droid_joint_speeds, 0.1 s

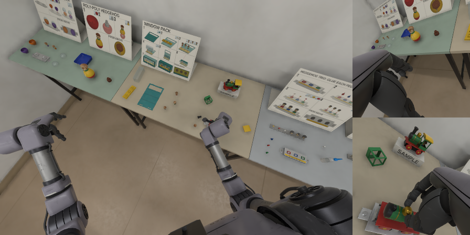R joints -12 0 103 -34 -72 64, 376 -360 90, 0 -2 -100, 52 -85 2, 3, tips 10 34 123, 22 60 125, 5 45 62, -12 43 56, -28 41 51. L joints 24 24 90 24 -77 0, 593 425 250, 0 0 -100, -100 0 0, 96, tips 15 12 123, 26 -105 124, 5 -106 125, -16 -106 122, -40 -102 103. Torso joints 595. Base. Camera 212 -20 882, 34 -13 -93, -36 -93 0

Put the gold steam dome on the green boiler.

[0.00, 0.00, 0.00, 0.00, 0.00, 0.00, 0.92, 0.006, -0.041, 0.000, 0.005, 0.036, 0.004, 0.000, -0.005, 0.015, 0.000, 0.000, 0.000, -0.001, -0.005, 0.010, 0.00, 0.00, 0.00, 0.00, 0.00, 0.00, 0.00, 0.000, 0.000, 0.000, 0.000, 0.000, 0.000, 0.000, 0.000, 0.000, 0.000, 0.000, 0.000, 0.000, 0.000, 0.000, 0.000, 0.000, 0.000, 0.00]
